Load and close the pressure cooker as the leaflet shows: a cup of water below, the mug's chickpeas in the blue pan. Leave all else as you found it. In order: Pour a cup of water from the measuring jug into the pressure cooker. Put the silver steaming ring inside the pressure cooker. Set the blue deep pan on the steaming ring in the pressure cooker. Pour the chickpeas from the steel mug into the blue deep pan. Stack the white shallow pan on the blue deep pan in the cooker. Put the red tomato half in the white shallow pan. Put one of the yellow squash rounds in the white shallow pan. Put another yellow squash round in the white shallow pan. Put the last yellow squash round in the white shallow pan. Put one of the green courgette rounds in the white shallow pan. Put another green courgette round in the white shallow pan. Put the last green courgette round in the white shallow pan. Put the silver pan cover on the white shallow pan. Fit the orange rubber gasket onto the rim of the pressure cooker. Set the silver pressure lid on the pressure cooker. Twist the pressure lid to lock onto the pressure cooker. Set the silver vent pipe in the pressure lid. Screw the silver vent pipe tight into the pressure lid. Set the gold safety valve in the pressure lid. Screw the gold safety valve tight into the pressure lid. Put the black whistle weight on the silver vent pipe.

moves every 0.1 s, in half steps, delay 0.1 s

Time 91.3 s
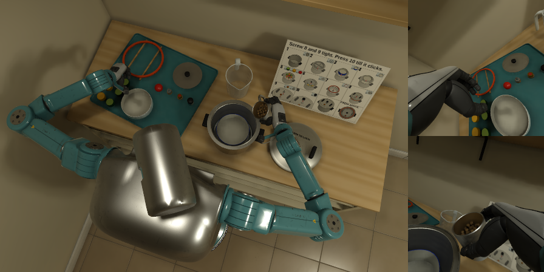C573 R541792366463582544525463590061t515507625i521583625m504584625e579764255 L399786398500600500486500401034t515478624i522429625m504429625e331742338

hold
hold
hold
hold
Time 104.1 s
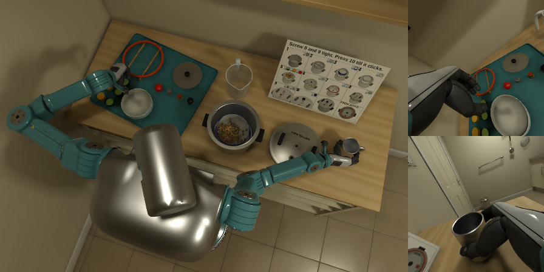C573 R636835339554545571580500440061t516506625i521582625m503583625e525799294 L399786398500600500486500401034t515478624i522429625m504429625e331742338

hold
hold
Rt500534494i500478496m501487498
R499500497t500517499i500489499m501494499
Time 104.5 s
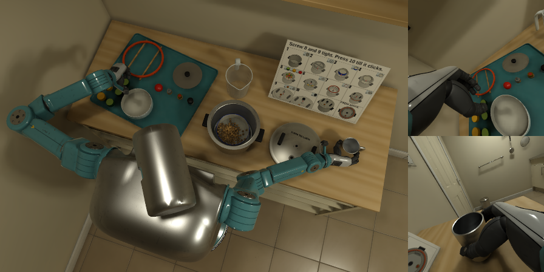C573 R636835339554545571580500440061t516506625i521582625m503583625e525799294 L399786398500600500486500401034t515478624i522429625m504429625e331742338

Rt501500500i499500500m499500500
Rt500499500i499501500m499501500
Rt500499500i500502500m500502500
Rt500499500i500502500m500502500
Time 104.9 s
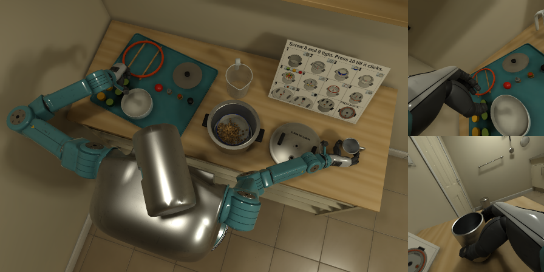C573 R636835339554545571580500440066t516503624i520584625m503584625e525799294 L399786398500600500486500401034t515478624i522429625m504429625e331742338

Rt500498500i500503500m500503500
Rt500492500i500510500m500509500
Rt499487499i500515500m501514500
Rt499492500
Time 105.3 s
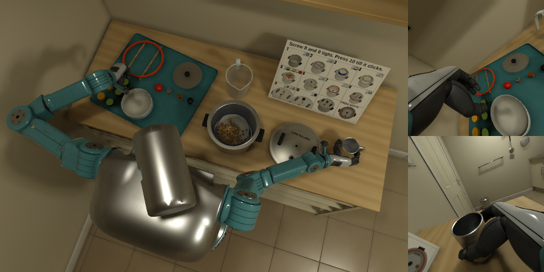C573 R636835339554545571580500440083t516496624i521594626m503594625e525799294 L399786398500600500486500401034t515478624i522429625m504429625e331742338

Rt499497500
hold
Rm500501500
Rt500501500
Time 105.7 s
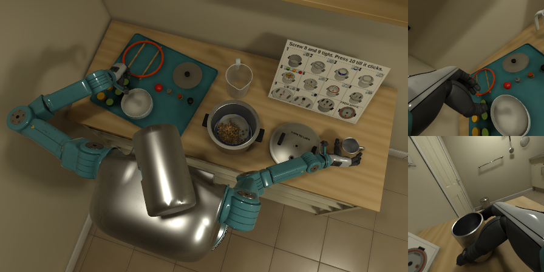C573 R636835339554545571580500440093t515492624i521601625m504600625e525799294 L399786398500600500486500401034t515478624i522429625m504429625e331742338

hold
hold
hold
hold
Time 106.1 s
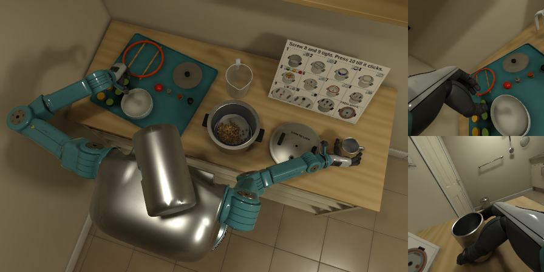C573 R636835339554545571580500440092t515493624i521601625m504600625e525799294 L399786398500600500486500401034t515478624i522429625m504429625e331742338

hold
R498496495
R492490488
R482478475e483520452
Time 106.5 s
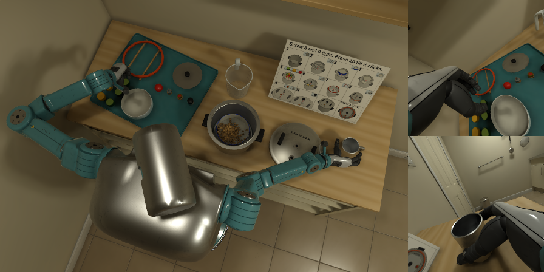C573 R636834338554545571580500439092t515493624i521601625m504600625e524800293 L399786398500600500486500401034t515478624i522429625m504429625e331742338

R472466463e477526430
R468450457500500500500e477526419
R467438458e479520426
R475426470e489512443
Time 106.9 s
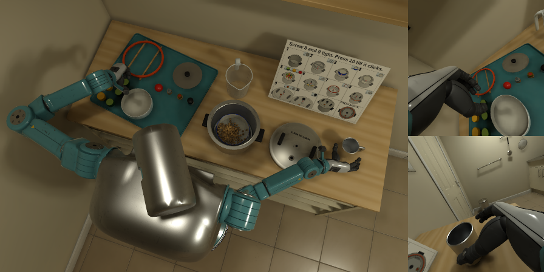C573 R630826330554545571579500439092t515493624i521601625m504600625e520804280 L399786397500600499486500401034t515478624i522429625m504429625e331742338

R485420483e511504453
R494432493e523500460
R497454497e522498472
R498476499e513500484
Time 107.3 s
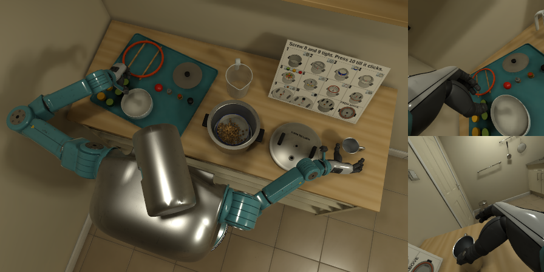C573 R627811327554545571579500439092t515493624i521601625m504600625e521806270 L399785398500600500486500401034t515478624i522429625m504429625e331742338

R500490500e507500494
Re503500499
hold
Li500501500
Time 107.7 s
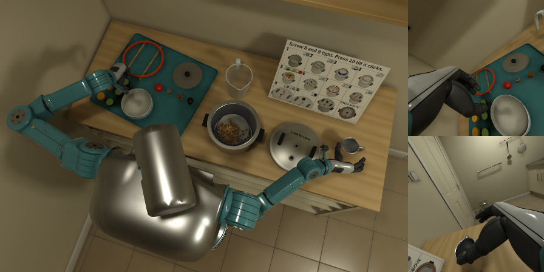C573 R627809327554545571580500439092t515493624i521601625m504600625e523806268 L399786398500600500486500401034t515478624i522429625m504429625e331742338

L501506498498498499500t500499500m500501500
L500516496496498500500
L498534488491494501500
L498552484487490501500
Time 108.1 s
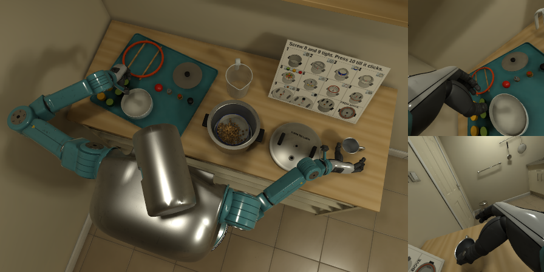C573 R627809327554545571580500439092t515493624i521601625m504600625e523806268 L399788397500600497487497401032t515477624i522430625m504430625e331743338

L498572478480488501500
L497588471476486501500
L498594469474484500500
L498596469473482502500
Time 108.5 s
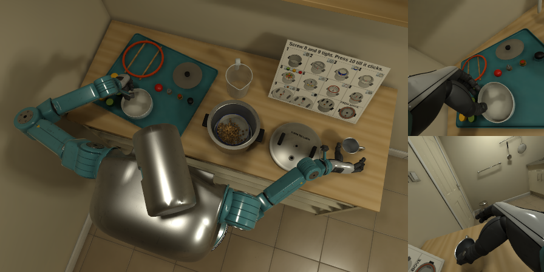C573 R627809327554545571580500439092t515493624i521601625m504600625e523806268 L398804391501598482497482402032t515477624i522430625m504430625e333748339

L497592471476484501500
L497580475478486500500
L497558481485490500500
L499538487488494502500
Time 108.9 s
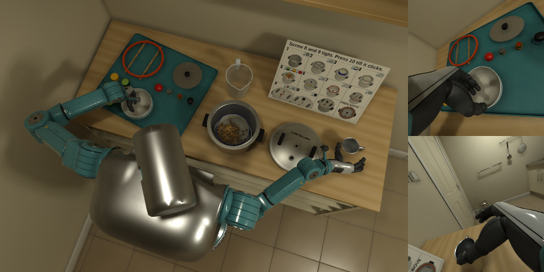C573 R627809327554545571580500439092t515493624i521601625m504600625e523806268 L398822385504594466508466406032t515477624i522430625m504430625e336757339

L499520493495496502500
hold
hold
hold
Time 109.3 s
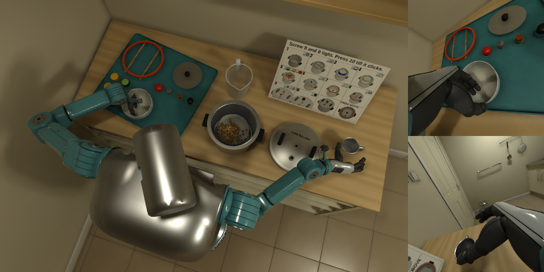C573 R627809327554545571580500439092t515493624i521601625m504600625e523806268 L398825383504593463510463408032t515477624i522430625m504430625e337760339

hold
Lt499507500i500506500m500507500
Li500513496m500512495
Li500513496m501512495
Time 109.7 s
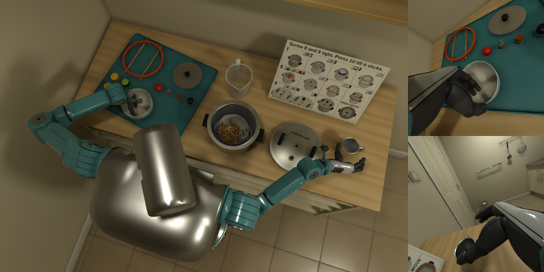C573 R627809327554545571580500439092t515493624i521601625m504600625e523806268 L398825383504593463510463408032t515479624i522433625m504433625e337760339

Li500513496m501512494
Li499512495m501511494
Lt500501500i499512494m500511493
Li499511494m500510493
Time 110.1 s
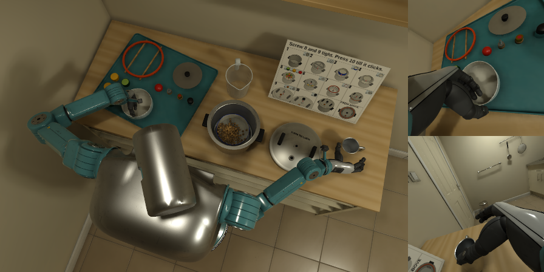C573 R627809327554545571580500439092t515493624i521601625m504600625e523806268 L398825383504593463510463408019t514483624i521450619m505449617e337760339

Li499510493m500510492
Li499508494m501509492
Li499505495m501507492
Li500503496m500504494
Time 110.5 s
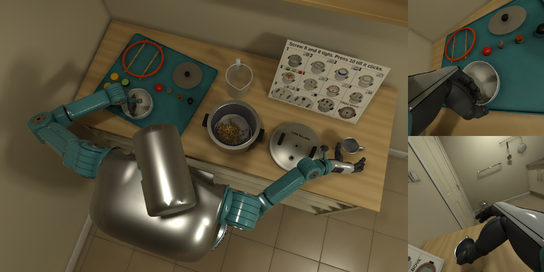C573 R627809327554545571580500439092t515493624i521601625m504600625e523806268 L398825383504593463510463408008t514484624i520462611m505461607e337760339

Li500502496m500502495
L500502500i500502496
L500512500i500502496m500501498
L501526498i500502496
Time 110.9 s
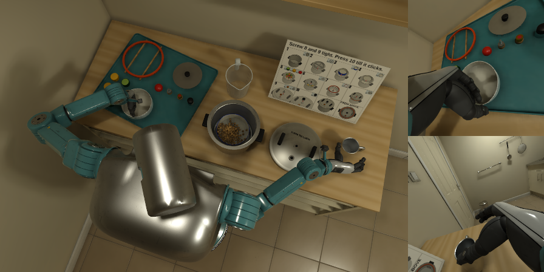C573 R627809327554545571580500439092t515493624i521601625m504600625e523806268 L398826383504593463510463408005t514484624i520465606m505464601e337760339

L501546498499500497500
L501562498
L500564500
L500556500
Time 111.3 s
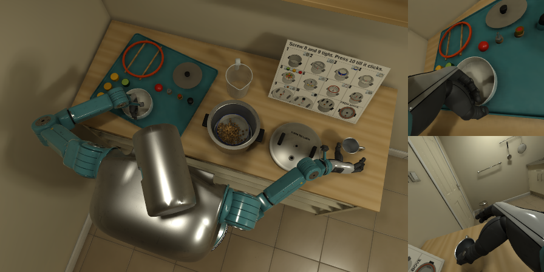C573 R627809327554545571580500439092t515493624i521601625m504600625e523806268 L398838383505592462510462408004t514484624i520467603m505465601e339765337

L500544500
L501532498
L499520497i500498503
Li500497503
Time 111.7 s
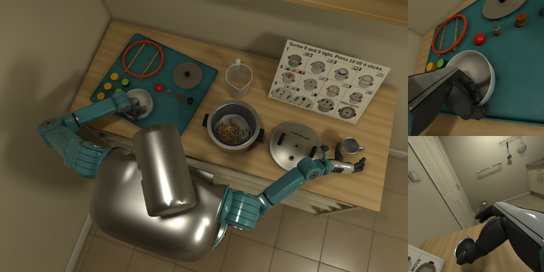C573 R627809327554545571580500439092t515493624i521601625m504600625e523806268 L398845383505592462510462408004t514484624i520467603m505465601e341769337

hold
Li500500499
hold
Lt502483500
